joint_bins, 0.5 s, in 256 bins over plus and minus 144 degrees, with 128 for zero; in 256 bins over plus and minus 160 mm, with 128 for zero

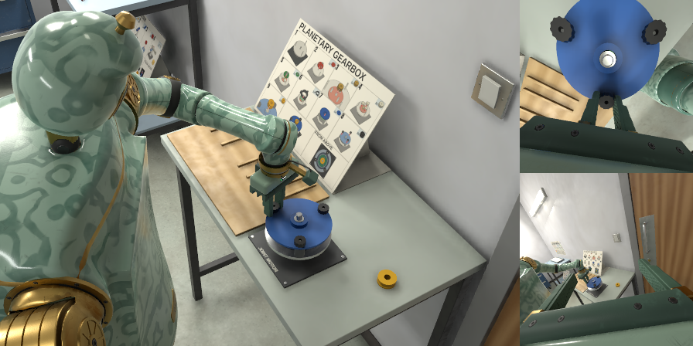R joints 21 60 22 107 -73 87 -64, 414 -331 1318, 39 92 -7, 92 -39 -6, 110. L joints 20 55 -32 120 95 -120 -144, 354 313 907, 0 0 -100, -73 -69 0, 25. Torso joints 397. Base. Camera 256 -589 1867, 5 73 -69, 100 -7 0

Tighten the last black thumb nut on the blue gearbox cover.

128 128 128 128 128 128 128 255 128 128 128 128 128 128 117 92 128 128 128 128
